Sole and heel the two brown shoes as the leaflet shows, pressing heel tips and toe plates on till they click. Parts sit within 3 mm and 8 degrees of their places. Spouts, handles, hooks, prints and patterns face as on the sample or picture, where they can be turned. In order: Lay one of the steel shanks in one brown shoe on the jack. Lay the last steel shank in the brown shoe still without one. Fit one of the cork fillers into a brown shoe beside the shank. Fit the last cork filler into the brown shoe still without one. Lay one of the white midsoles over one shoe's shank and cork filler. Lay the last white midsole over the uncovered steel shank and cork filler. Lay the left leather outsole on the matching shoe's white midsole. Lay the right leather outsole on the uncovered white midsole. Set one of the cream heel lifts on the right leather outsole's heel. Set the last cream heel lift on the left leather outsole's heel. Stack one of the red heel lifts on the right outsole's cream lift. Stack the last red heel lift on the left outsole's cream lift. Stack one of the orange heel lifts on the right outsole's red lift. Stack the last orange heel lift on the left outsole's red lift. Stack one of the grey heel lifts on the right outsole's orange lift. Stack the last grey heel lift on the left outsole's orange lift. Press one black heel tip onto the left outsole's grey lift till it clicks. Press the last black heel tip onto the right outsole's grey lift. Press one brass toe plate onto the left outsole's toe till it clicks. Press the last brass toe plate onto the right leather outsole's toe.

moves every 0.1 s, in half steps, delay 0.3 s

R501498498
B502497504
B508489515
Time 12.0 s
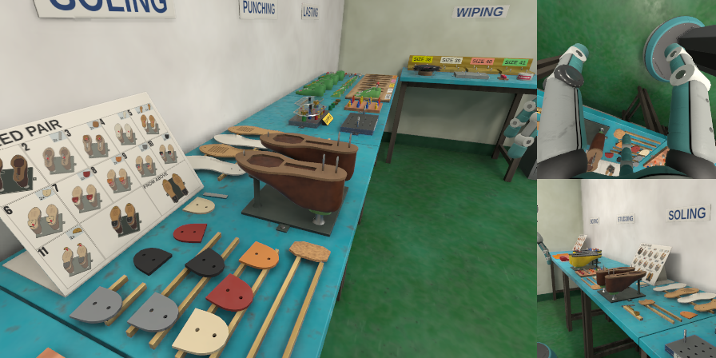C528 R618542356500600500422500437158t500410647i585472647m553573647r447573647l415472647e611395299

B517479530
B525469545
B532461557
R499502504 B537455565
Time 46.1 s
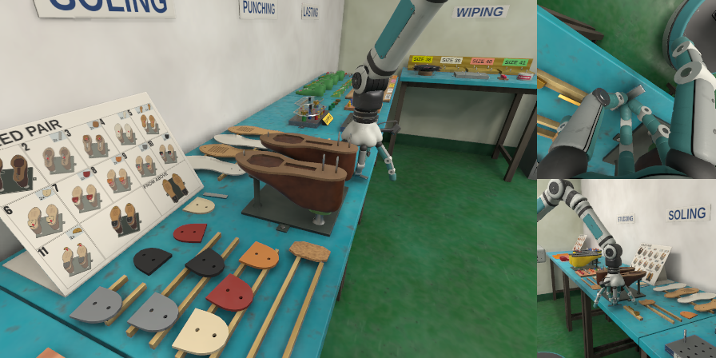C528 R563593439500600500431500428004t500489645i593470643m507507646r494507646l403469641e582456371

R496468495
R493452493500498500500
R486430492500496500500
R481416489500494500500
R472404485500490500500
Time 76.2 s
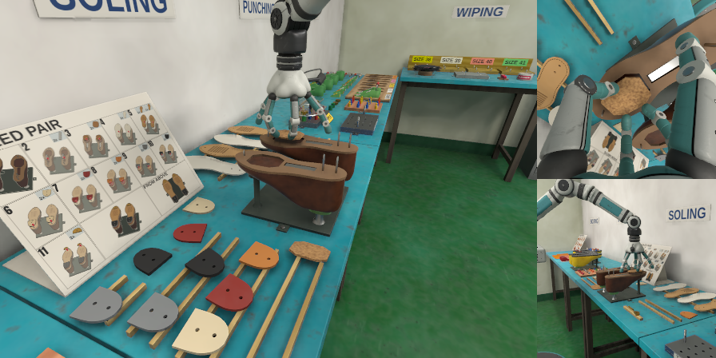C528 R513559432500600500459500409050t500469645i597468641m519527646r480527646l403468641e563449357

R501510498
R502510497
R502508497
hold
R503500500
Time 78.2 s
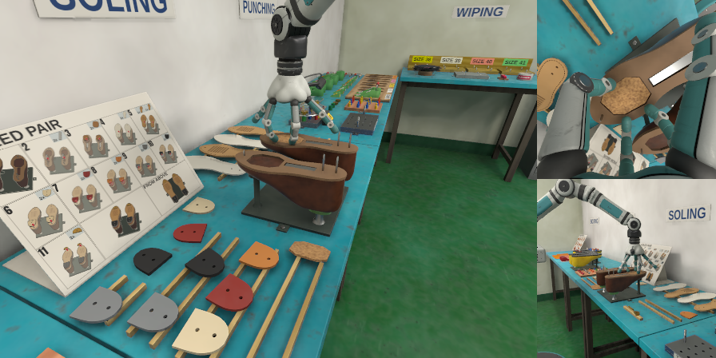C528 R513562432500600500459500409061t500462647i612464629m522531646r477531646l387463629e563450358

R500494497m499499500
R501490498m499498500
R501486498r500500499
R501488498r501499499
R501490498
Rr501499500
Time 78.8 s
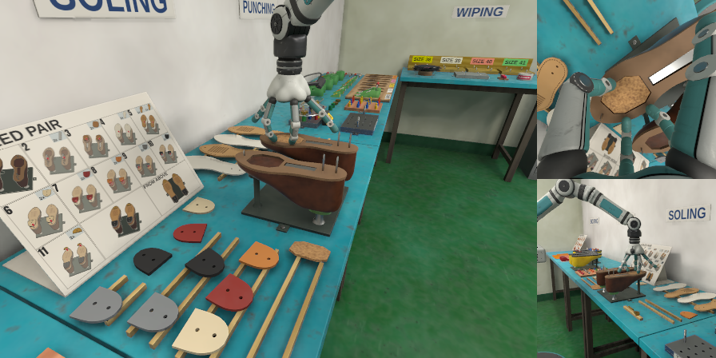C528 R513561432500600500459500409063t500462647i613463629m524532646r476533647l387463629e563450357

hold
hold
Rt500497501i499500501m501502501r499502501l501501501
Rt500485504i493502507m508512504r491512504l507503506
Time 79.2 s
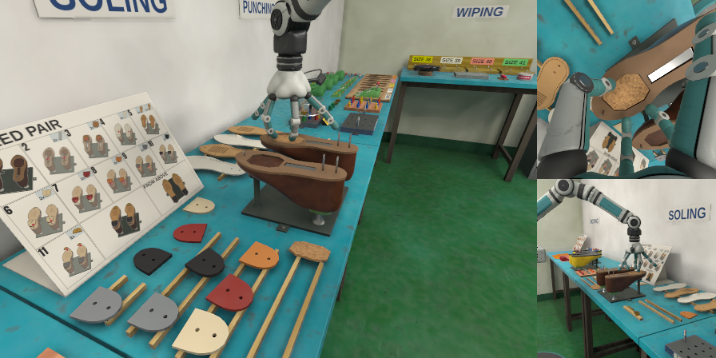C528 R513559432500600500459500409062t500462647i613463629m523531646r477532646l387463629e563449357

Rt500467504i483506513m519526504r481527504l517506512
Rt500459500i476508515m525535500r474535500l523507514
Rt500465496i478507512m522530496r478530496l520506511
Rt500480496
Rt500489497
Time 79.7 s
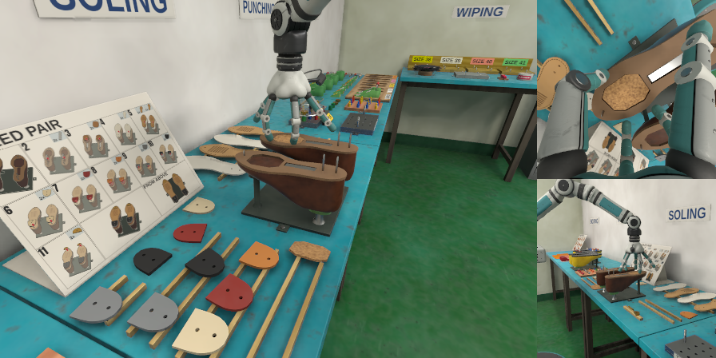C528 R513560432500600500459500409105t500439651i603467638m535548651r465549651l398467638e563449357

hold
hold
Rt500501500
R503494495t500508500i496502500m498497500r502497500l505502500
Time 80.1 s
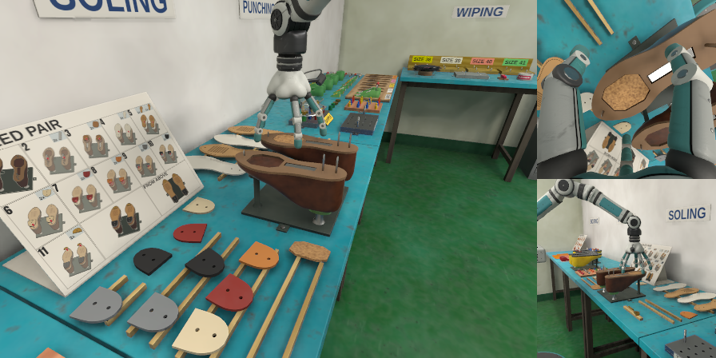C528 R513560432500600500459500409158t500410647i585472646m552572647r448572647l414472646e563449357

R504488491500504500500t500511500i492503500m496494500r504494500l508503500
R504478473499514502500t500512500i490503500m494492500r506492500l510503500
R507468449499530502500t500510500i490503500m494491500r506492500l510503500
R513464423497546500500t500507500i490503500m494491500r506491500l510503500
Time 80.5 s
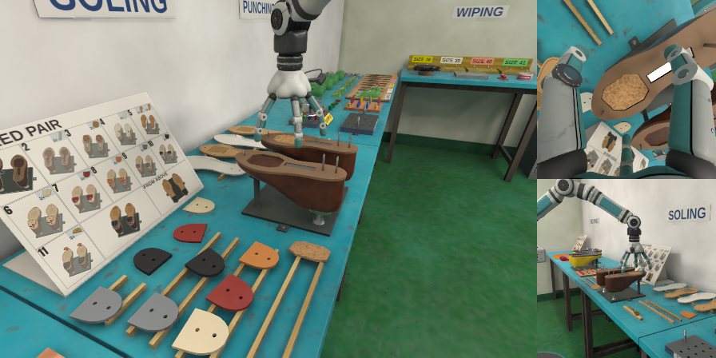C528 R513559432500600500459500409158t500414647i583473646m551570647r449571647l417473646e563449357

R517466399496560502500t500505500i490503500m494491500r506491500l510503500
R516472387496568502500t500504500i489503500m493491500r507491500l511503500
R518476381494570501500t500505500i489504500m493491500r507491500l511504500
R518480381493572500500t500506500i489504500m493491500r507491500l511504500
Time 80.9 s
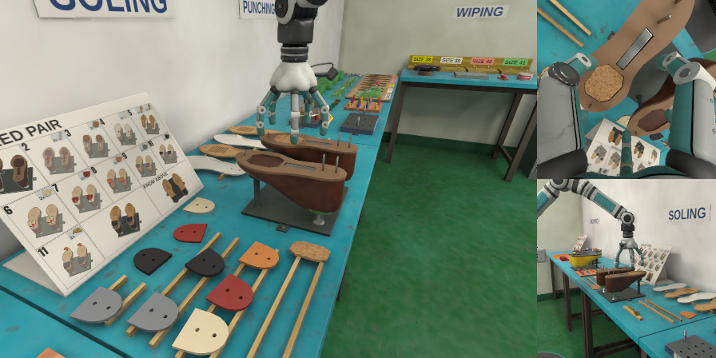C528 R515553420499600499437499423132t500426647i570477646m544560647r456560647l429477646e566440350

R518484381493572500500t500508500i489504500m493491500r507491500l511504500
R518486381493572500500t500508500i489504500m493491500r507490500l511504500
R518486381490572500500t500509500i495501500m497496500r503496500l505502500
R519484386490568500500t500509500i495501500m497496500r503496500l505501500
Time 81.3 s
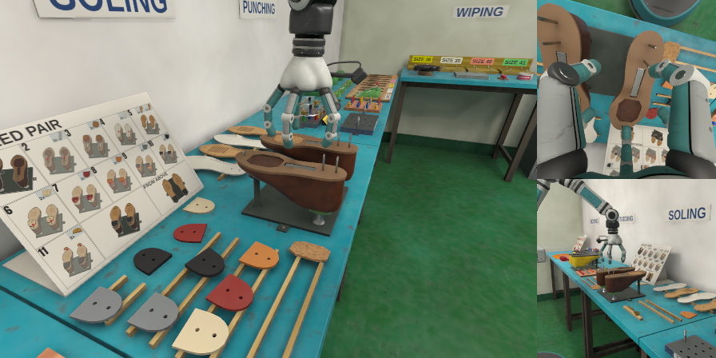C528 R518549394497600497406496465110t500433647i557481646m536549647r464549647l442481646e573428334

R518480395491564499500t500509500i497501500m498497500r502497500l504501500
R515490413494554498500t500505500i497501500
R511510436494538498500t500505500
R506544460496524499500i496501499m497496499r503496499l504501499
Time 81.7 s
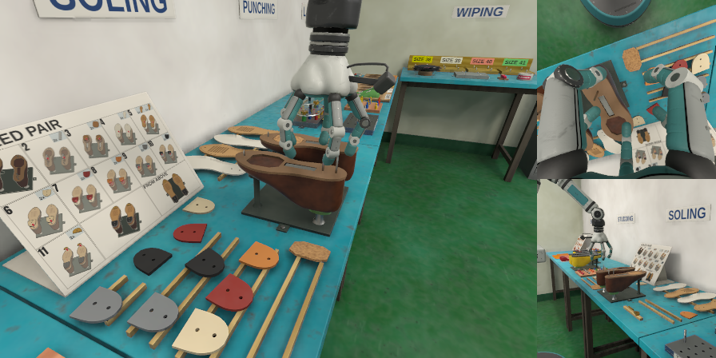C528 R522546369494600494401495516092t500444647i550484646m531542647r469543647l450484646e581420319

R502582480497514500500t500508499i488504498m493490498r507490498l511504498
R501608491497506500500t500501500i499500500m500499500r500499500l500500501
R502616497497504500500i503499501m502503501r498503501l497499501
R502612497
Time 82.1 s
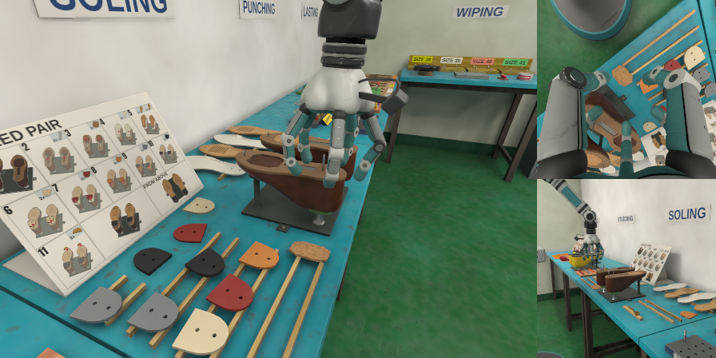C528 R524551357493600493409497542082t500450647i546485646m528539646r472539646l454485646e585418313

R503602495500502500500t500499500r498503500
R503578495m501501500
R504548498
R503522500
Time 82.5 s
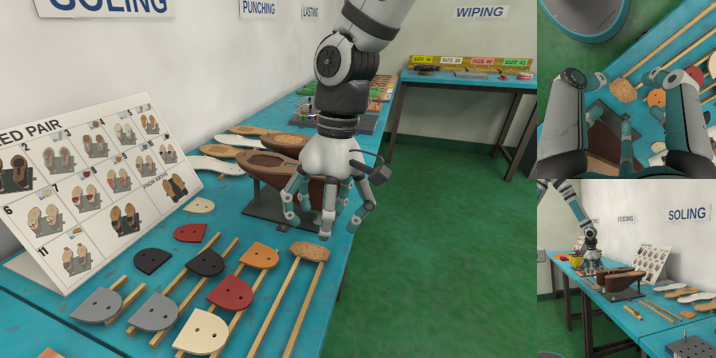C528 R524576356494599492410498544082t500450647i546485647m529539647r471539647l454485647e570425325

hold
hold
hold
hold
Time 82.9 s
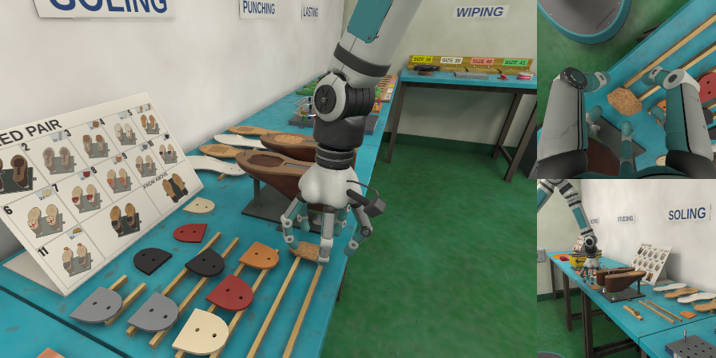C528 R524585355494599492410498544083t500450647i547485647m529540647r471540646l453485647e562431332

hold
hold
R502500501
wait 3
R506502499503504500500
R508506496504506498500
R512514494506508495500
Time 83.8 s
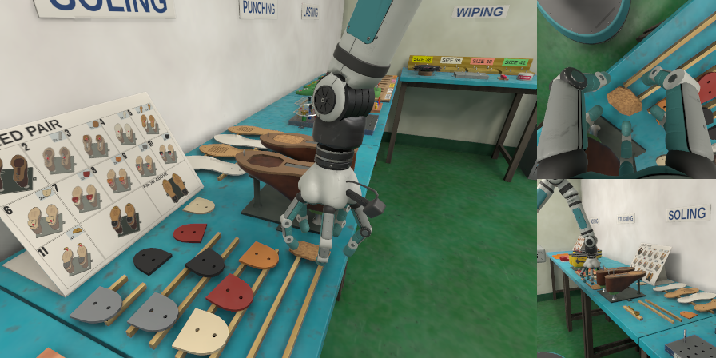C528 R524585355494599492410498544083t500450647i547485647m529540647r471540646l453485647e562431332

R517520493507512493500
R520522492507514493500
R517522493507510493500
R512520496505506496500
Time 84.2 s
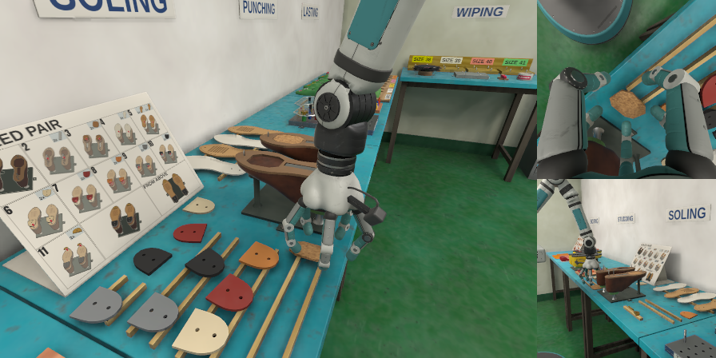C528 R526588355496600496413499549083t500450647i547485647m529540647r471540646l453485647e561432332

R507516500
R505510503
R504506505
R504502505
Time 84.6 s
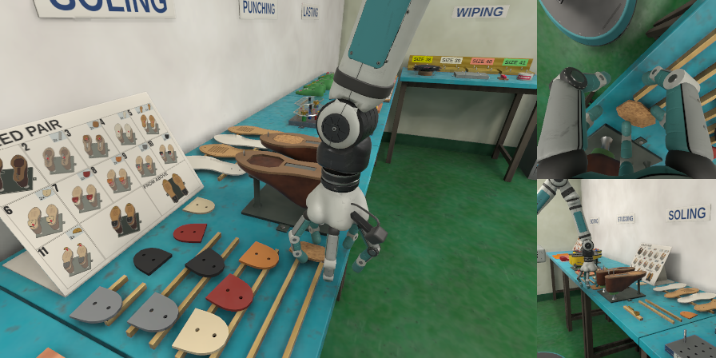C528 R529593354500600500416500555083t500450647i547485647m529540647r471540646l453485647e557434332

R505500506
R505498506
R505498506
R504498505
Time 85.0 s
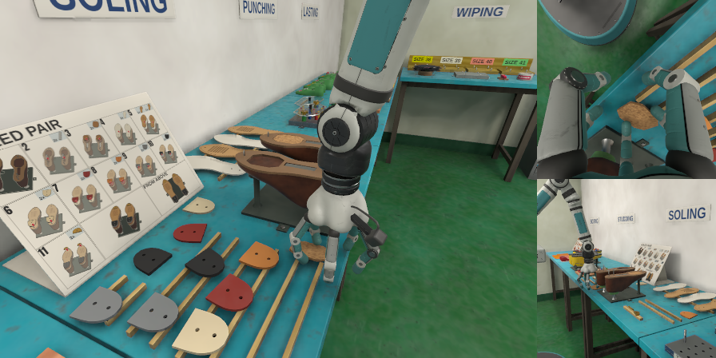C528 R529594355500600500416500555083t500450647i547485647m529540647r471540646l453485647e557435334

hold
R502496501
R500492500
R497488500
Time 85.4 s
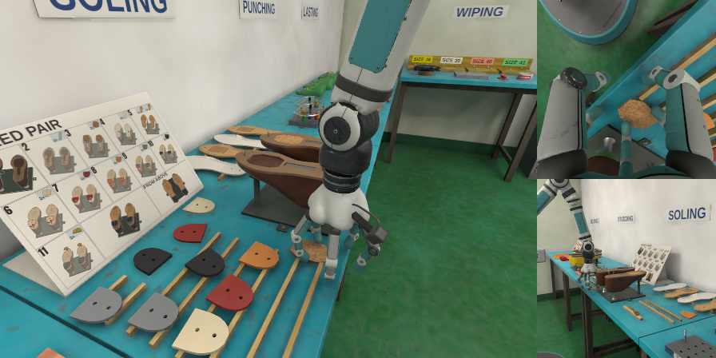C528 R530594356500600500416500555083t500450647i547485647m529540647r471540646l453485647e557435334

R492486504
R482488512
R475490519
R471494521
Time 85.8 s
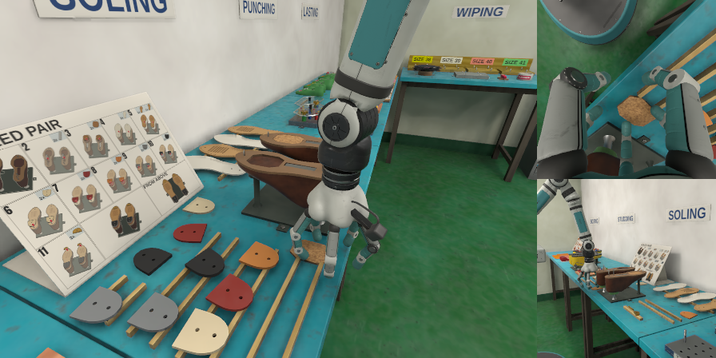C528 R529592356500600500416500555083t500450647i547485647m529540647r471540646l453485647e558435334

R471496521
R478498517
R487498511
R495498504
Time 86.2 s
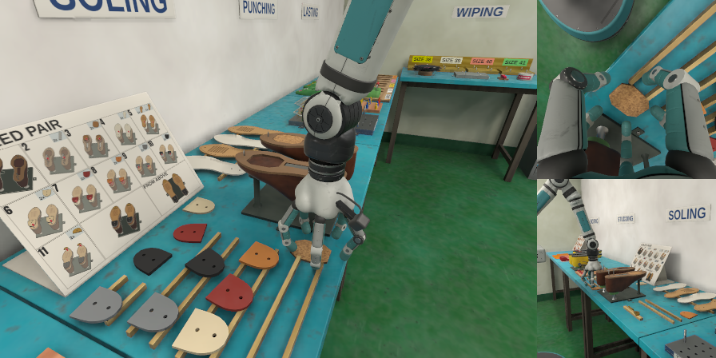C528 R524591359500600500416500555083t500450647i547485647m529540647r471540646l453485647e557435334

R499498502
hold
hold
hold
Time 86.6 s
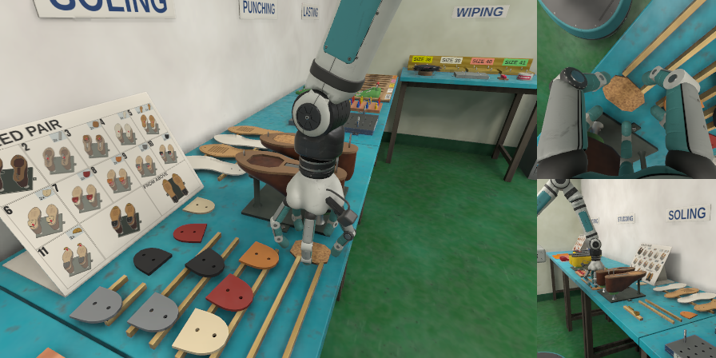C528 R520591362500600500416500555083t500450647i547485647m529540647r471540646l453485647e556436334

R503506502
R504512505
R505520506501502498500
R507522505
R503518502
R502508501
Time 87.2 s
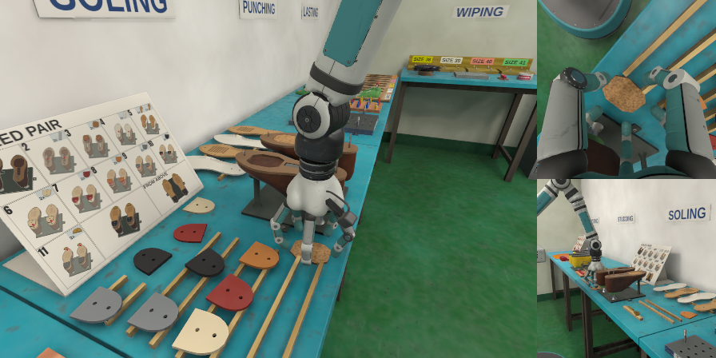C528 R521592363500600500416500555083t500450647i547485647m529540647r471540646l453485647e555437335

hold
hold
Rt500503500i497501500m498497500r502497500l503501500
Rt500505500i495502500m497496500r503496500l505502500
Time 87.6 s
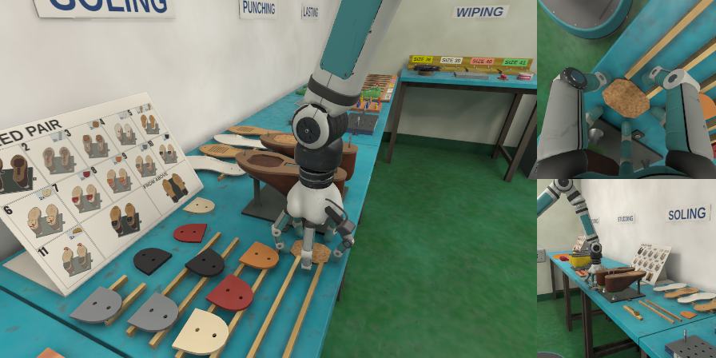C528 R521596363500600501417500555083t500450647i547485647m529540647r471540646l453485647e553440337

Rt500505500m497496500
Rt500505500i495502500m497496500r503496500l505502500
Rt500505500i495502500m497496500r503496500l505501500
Rt500499500i495502500m500499500r503496500l505501500
Rt500499500i495501500r503496500l505501500
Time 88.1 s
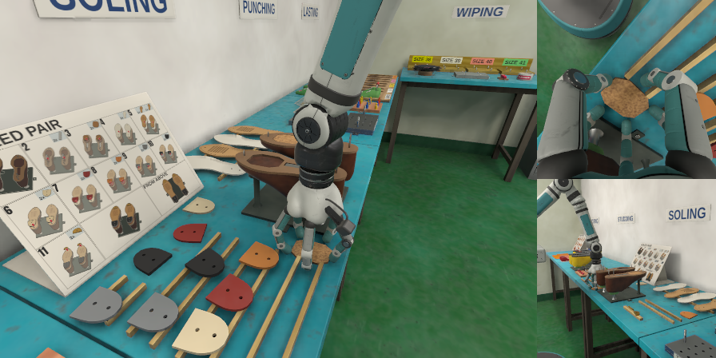C528 R521596363500600501417500555075t500454647i543486647m527537647r473537647l457486647e553440337

Ri495501500r503496500l505502500
Ri495501500r503496500l505502500
Ri495502500r500501500l505502500
Ri495502500r499501500l500501500
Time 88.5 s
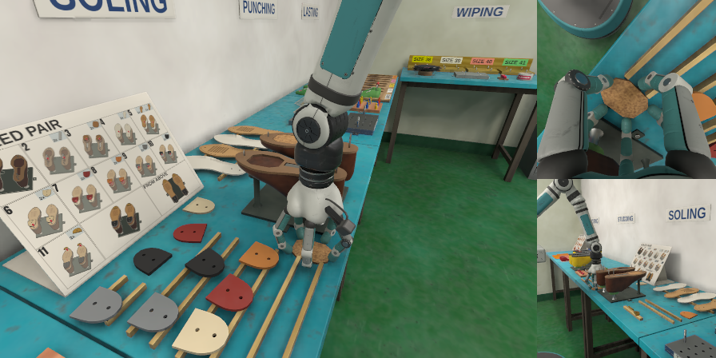C528 R521596363500600501417500555071t500455647i538488647m526536647r476533647l463488647e553440337

Ri495502500m499501500l499500500
Rt500502499i498501499m497498499r502497499l503501499
Rt500505499i494502497m495494498r505493498l508502497
Rt500505499
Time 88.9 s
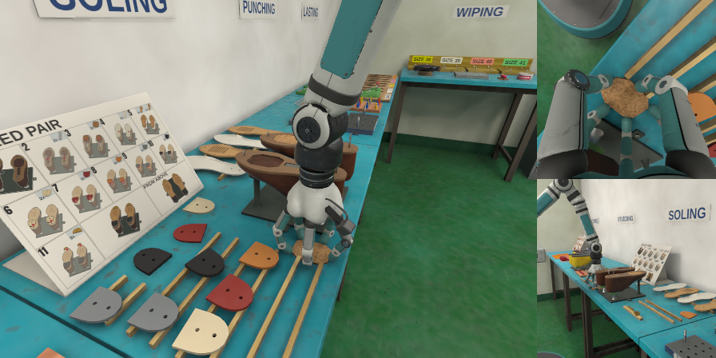C528 R521596363500600501417500555070t500455647i533489647m527535647r477532647l466489647e553440337

Rl507502498
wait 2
R503500500
R503498500
hold
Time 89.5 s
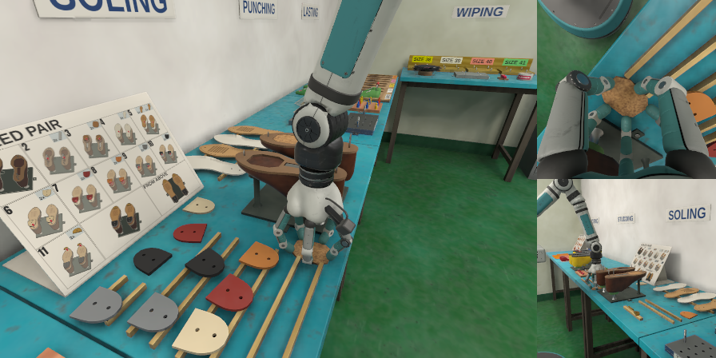C528 R521596363500600501417500555062t500459646i530490646m524532646r478529646l467490646e553440337

R501496498
R500492500
R502488501
R502488501
R503488500
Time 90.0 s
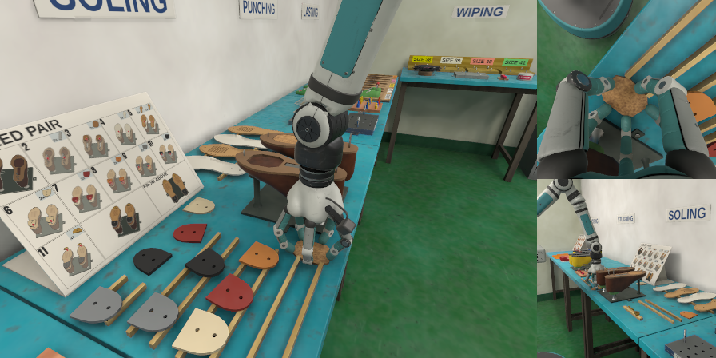C528 R521595363500600501417500555061t500460646i531490646m524532646r479529646l468490646e553440337

R503490500
hold
hold
hold
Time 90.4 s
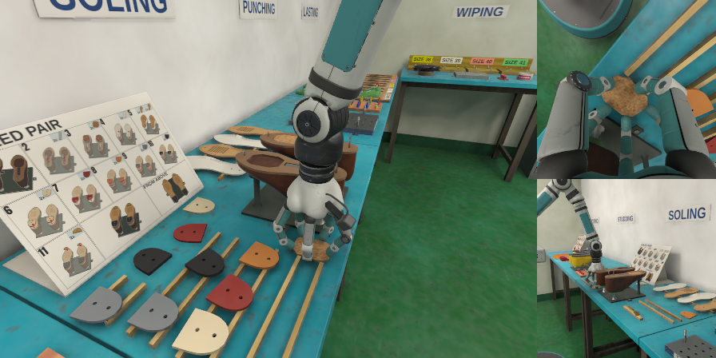C528 R521593363500600501417500555061t500460646i531490646m524532646r479529646l468490646e555438336

R501494498
R500490497
R499480494
R497468493
R495448497
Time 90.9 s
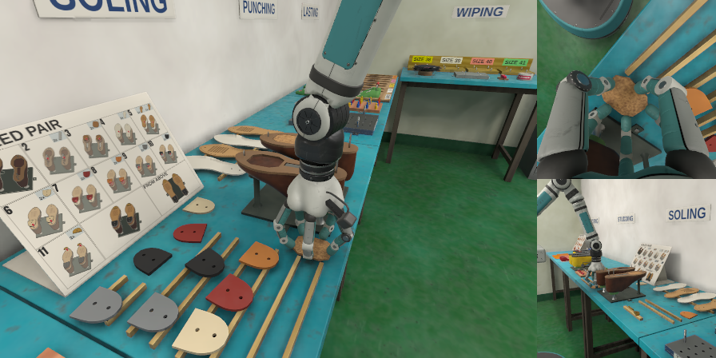C528 R521592363500600501417500555061t500460646i531490646m524532646r479529646l468490646e555438336

R493430500
R491414506
R491406513
R484406526500498500500
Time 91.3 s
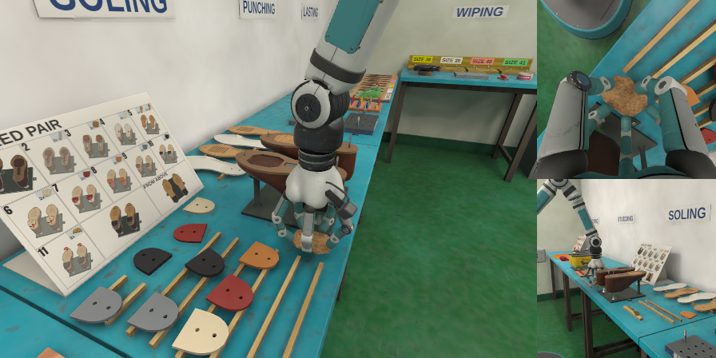C528 R520586362500600501417500555061t500460646i531490646m524532646r479529646l468490646e559433332

R481412538
R473432552
R465452566500498500500
R458478580
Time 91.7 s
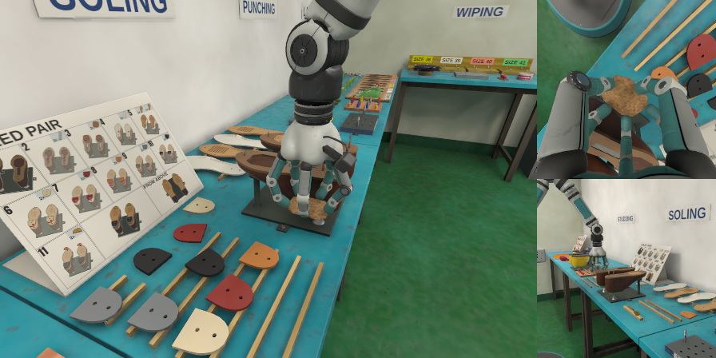C528 R517566365500600501416500555061t500460646i531490646m524532646r479529646l468490646e568425325

R453494587500496500500
R453508587
R458512580500498500500
R467512565
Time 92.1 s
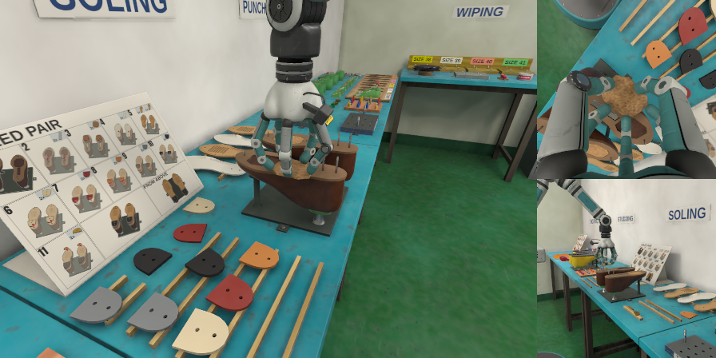C528 R510556379500600501416500554061t500460646i531490646m524532646r479529646l468490646e568427328

R475510549502498501500
R486506530
R494502515
R498500506
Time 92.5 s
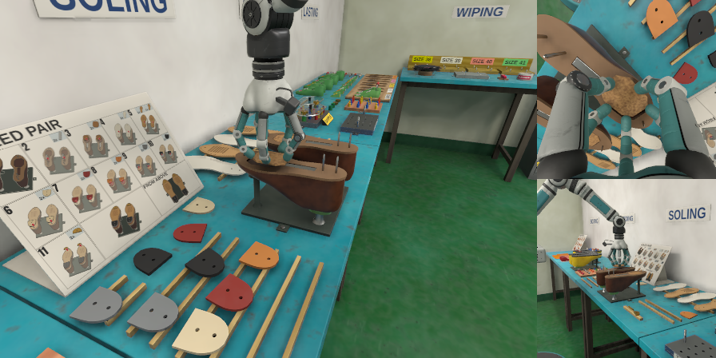C528 R500558396501600500415501552061t500460646i531490646m524532646r479529646l468490646e560436338

hold
hold
hold
hold
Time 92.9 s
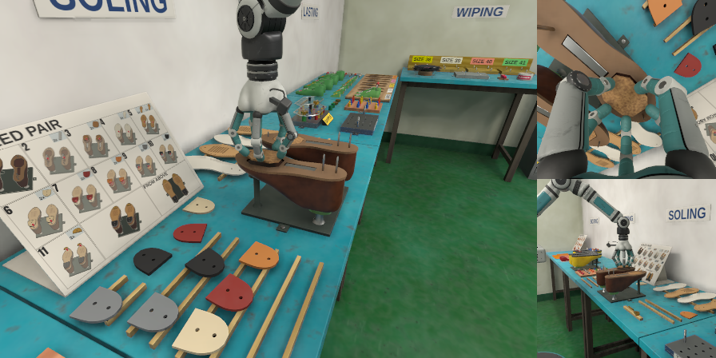C528 R498559400500600500414500552061t500460646i531490646m524532646r479529646l468490646e558439341

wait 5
R500502500
R500506500
R503510500
R503510500
R503506500
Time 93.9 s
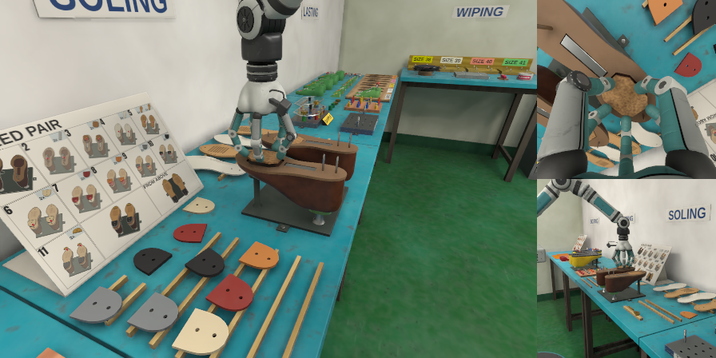C528 R498560400500600501414500552061t500460646i531490646m524532646r479529646l468490646e558439341

R500502500
hold
R501500498
hold
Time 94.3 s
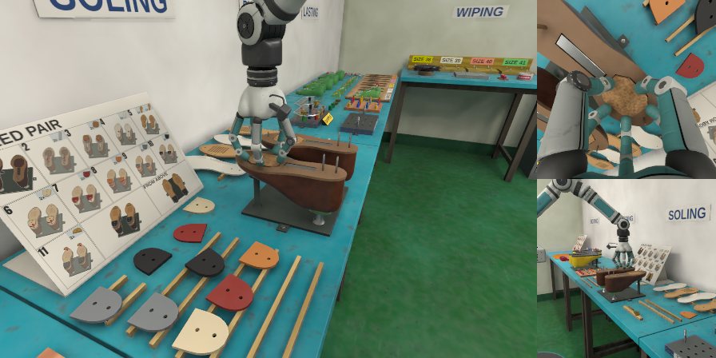C528 R498562400500600501414500552061t500460646i531490646m524532646r479529646l468490646e557440342

R503498500
hold
Ri499500499m499499500r501499499l502500499
Rt500498500i505498500m500501500r498503500l496498500
Rt500497501i510497501m501503501r496506501l492497501
Ri510497501m502503501l491497501
hold
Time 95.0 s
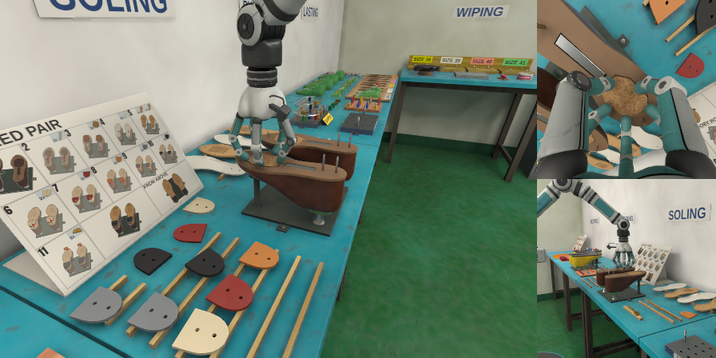C528 R498562400500600501414500552061t500460646i531490646m524532646r479529646l468490646e557440342

Ri505498500r499502500
Rt500498500i506498500m503504500r498503500l497499500
Ri506498501
Ri503499501l498499500
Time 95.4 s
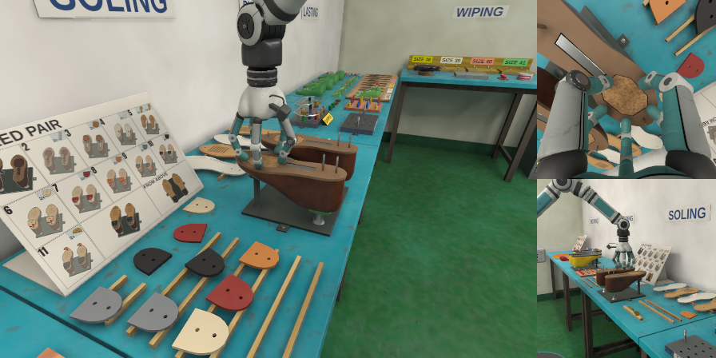C528 R498562400500600501414500552069t500457647i539487646m525534646r475534647l460487647e557440342

Rm502503501
Rm500500501
Rm499499500
hold
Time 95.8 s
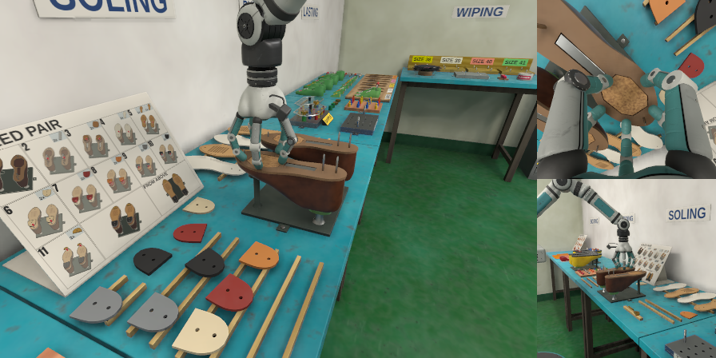C528 R498562400500600501414500552074t500455647i543486646m527537646r474536647l458487647e557440342

hold
R503490500
R503478500
R501460498i499500500
R501450498
R501456498
R502470501
